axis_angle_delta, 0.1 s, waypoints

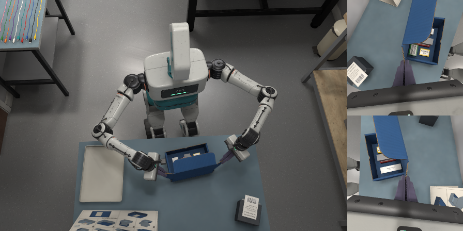R 541 -170 201, 16 38 -91, 93 -35 1, 2. L 540 152 202, 15 -38 -91, -94 -35 -1, 2. Base. Camera 814 -216 1654, -37 11 -92, 22 98 2

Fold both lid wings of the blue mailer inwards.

right position: -0.7 0.3 0.0; rotation: 0.02 0.02 -1.00 9.0; gripper: 0.0
left position: -0.8 -0.3 0.0; rotation: -0.05 0.03 1.00 9.0; gripper: 0.0
base: 0.0 0.0 0.0
